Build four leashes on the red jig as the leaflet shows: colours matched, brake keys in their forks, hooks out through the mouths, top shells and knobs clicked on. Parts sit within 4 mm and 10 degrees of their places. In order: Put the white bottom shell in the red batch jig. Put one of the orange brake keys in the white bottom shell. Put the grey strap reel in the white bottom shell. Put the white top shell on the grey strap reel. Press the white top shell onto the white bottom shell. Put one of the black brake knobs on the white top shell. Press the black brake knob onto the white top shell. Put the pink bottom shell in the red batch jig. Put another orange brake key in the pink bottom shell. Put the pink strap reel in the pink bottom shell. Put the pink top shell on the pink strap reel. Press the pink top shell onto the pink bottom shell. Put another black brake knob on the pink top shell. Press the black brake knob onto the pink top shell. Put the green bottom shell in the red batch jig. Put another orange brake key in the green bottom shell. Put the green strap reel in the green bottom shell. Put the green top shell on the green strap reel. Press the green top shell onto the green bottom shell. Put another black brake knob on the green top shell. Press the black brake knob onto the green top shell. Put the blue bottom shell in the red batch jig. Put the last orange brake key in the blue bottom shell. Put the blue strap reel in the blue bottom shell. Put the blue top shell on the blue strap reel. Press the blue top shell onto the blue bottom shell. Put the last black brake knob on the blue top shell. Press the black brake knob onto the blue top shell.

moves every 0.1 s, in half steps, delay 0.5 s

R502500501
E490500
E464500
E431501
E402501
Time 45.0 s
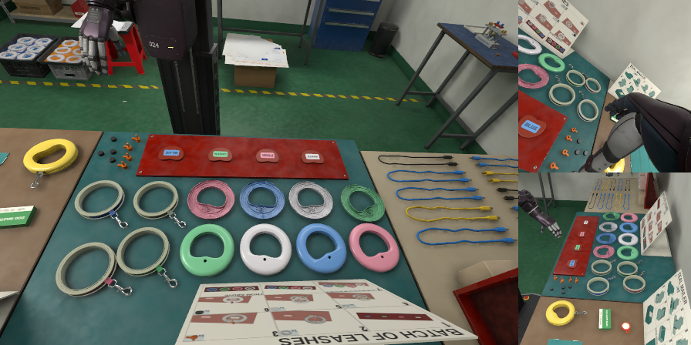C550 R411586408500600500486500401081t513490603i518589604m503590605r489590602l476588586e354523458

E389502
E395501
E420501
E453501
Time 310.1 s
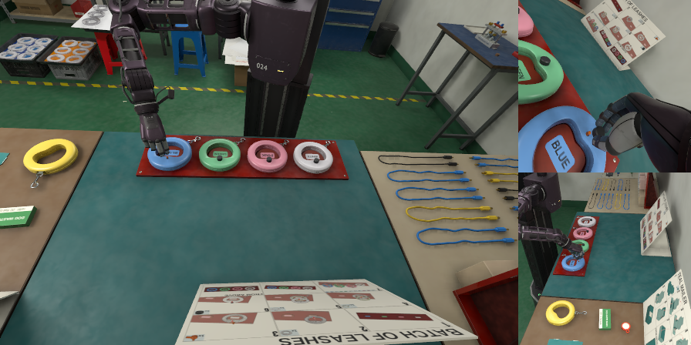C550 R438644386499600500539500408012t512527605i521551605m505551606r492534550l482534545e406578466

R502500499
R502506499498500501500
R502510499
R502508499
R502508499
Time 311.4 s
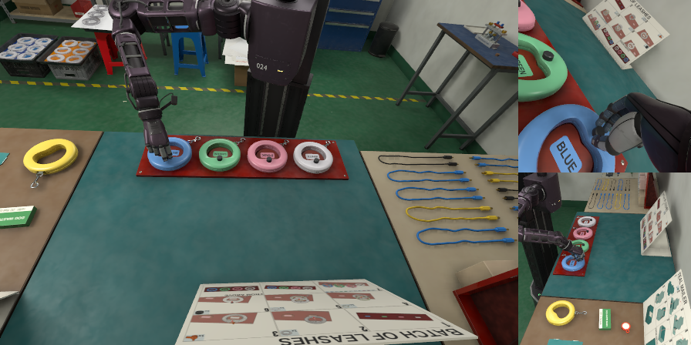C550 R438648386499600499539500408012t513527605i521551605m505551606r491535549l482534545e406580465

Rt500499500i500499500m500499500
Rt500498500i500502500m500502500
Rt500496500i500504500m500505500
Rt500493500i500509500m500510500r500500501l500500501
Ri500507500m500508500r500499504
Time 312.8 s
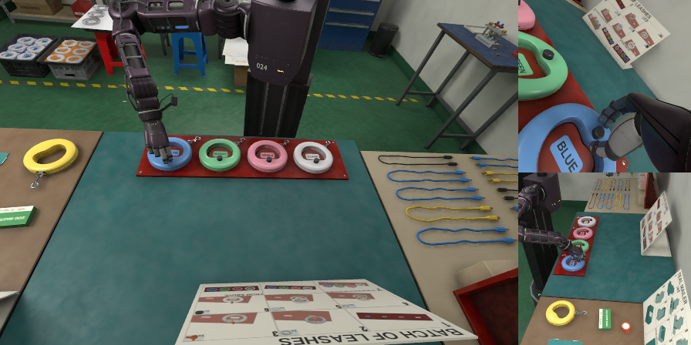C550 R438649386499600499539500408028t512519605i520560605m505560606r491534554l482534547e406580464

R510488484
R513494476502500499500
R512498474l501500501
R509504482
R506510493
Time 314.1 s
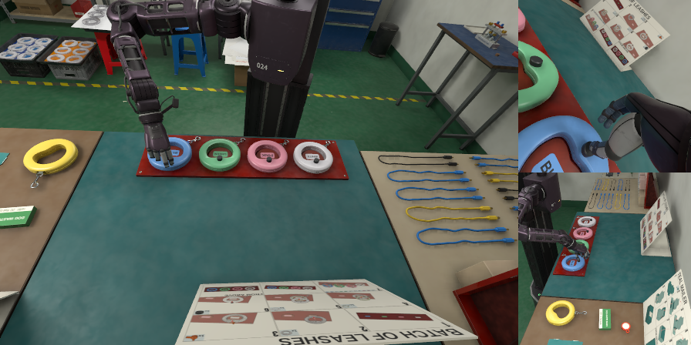C550 R441647381500600500539500408028t512519605i520560605m505560606r491534555l482533549e406581459

R500504500t502501500
R500494500
R500482500
R503472501
R503474501t499500500
R503480501
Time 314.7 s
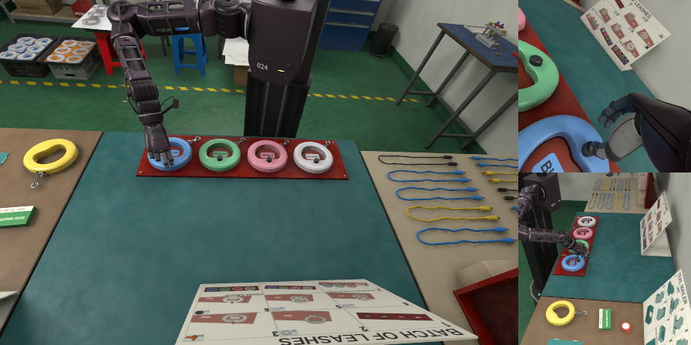C550 R441647381499600500539501408028t512519604i520560605m505560606r491534555l482533550e406581459

R502488499
hold
hold
hold
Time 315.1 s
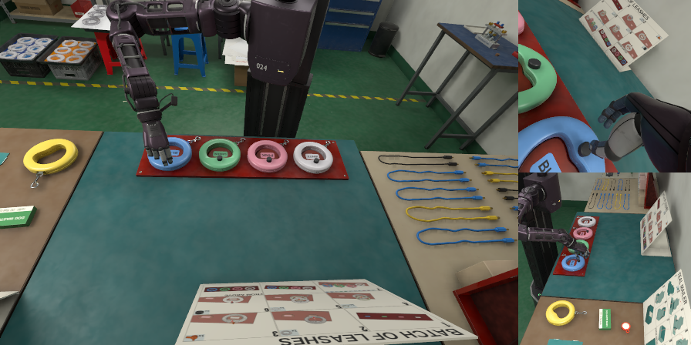C550 R440643381500600500539500408028t514519604i520560605m505560606r491534555l482533550e406580460

hold
hold
hold
R503502501
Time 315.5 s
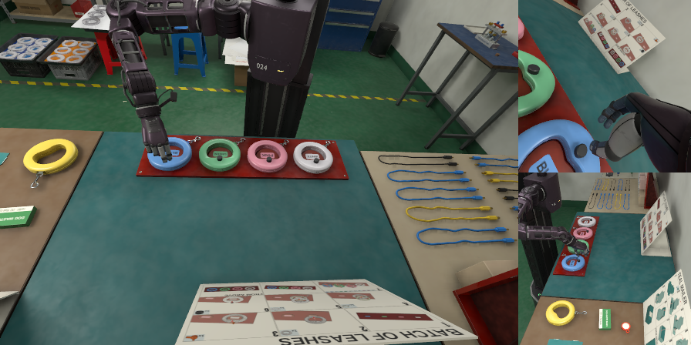C550 R440641381500600500539500408028t513520604i520560605m505560606r491534555l482533550e406579461

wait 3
R502482499t500488500i500512500m500512499
R500464500t500476500i500523500m500524499
R494444505t500471499i500525500m500528500
R480432509i500517499m500520500
R457428518i500509498
R435432526
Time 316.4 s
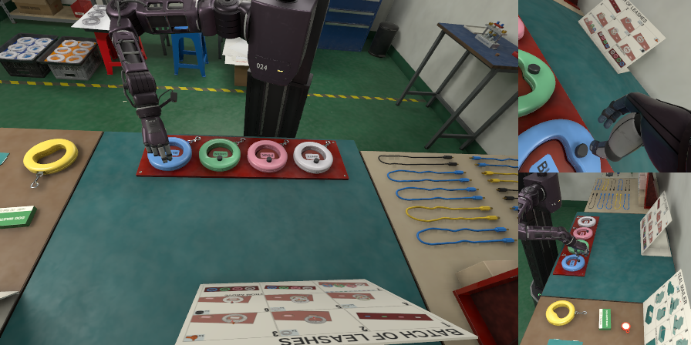C550 R440641381500600500539500408028t513520604i520560605m505560606r491534555l482533550e406579461

R422444532
R420456533
R431466528
R446472521
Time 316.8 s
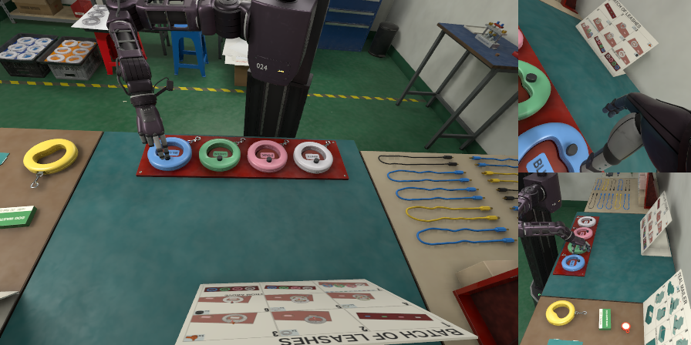C550 R437629382500600500539500408081t513491604i520587605m505588606r491534555l482533550e405575466

R462482513
R476488509
R487494506
hold
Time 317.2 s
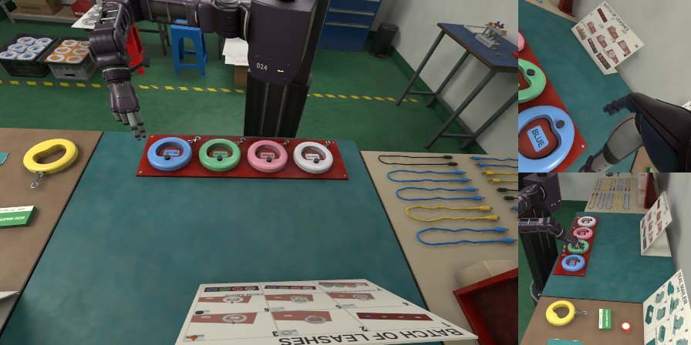C550 R421618389500600500539500408081t513489603i520586605m505590606r491534555l482533550e406573476

hold
hold
hold
hold
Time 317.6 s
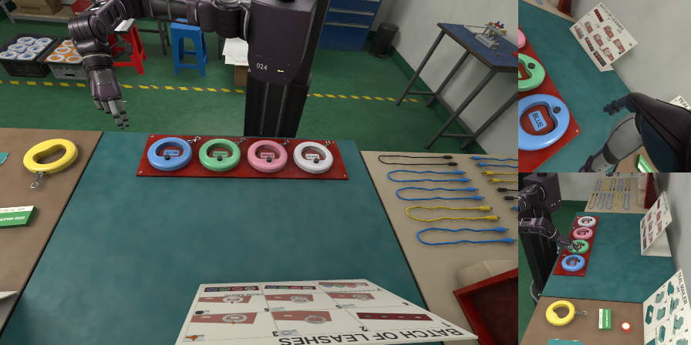C550 R413614392500600500539500408081t513489603i520586605m505590606r491534555l482533550e407572478

hold
hold
hold
hold
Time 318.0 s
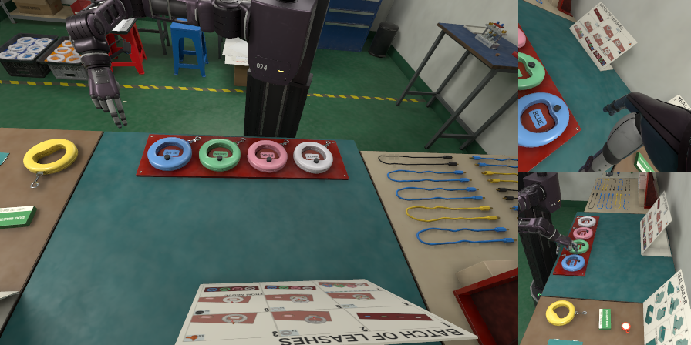C550 R412614392500600500539500408081t513489603i520586605m505590606r491534555l482533550e407572478

R502498499
hold
hold
hold
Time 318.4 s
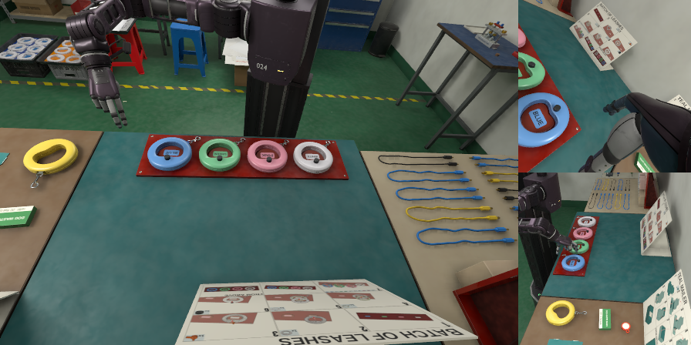C550 R412614392500600500539500408081t513489603i520586605m505590606r491534555l482533550e407572478

done
